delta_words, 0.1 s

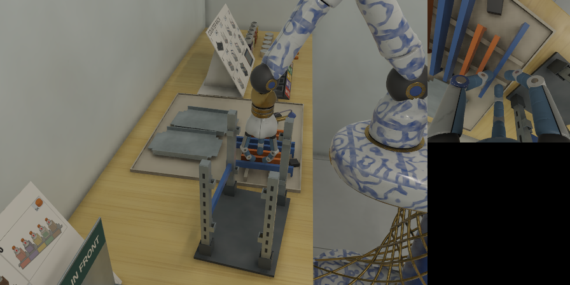R 128 671 951, 1 100 9, -20 9 -98, 24, tips 0 -20 147, 17 10 147, -17 10 147. Base. Camera 749, 0 55 84, 100 0 0

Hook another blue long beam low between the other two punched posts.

R right 1 down 14 close 1t500501500i500500500m500500500
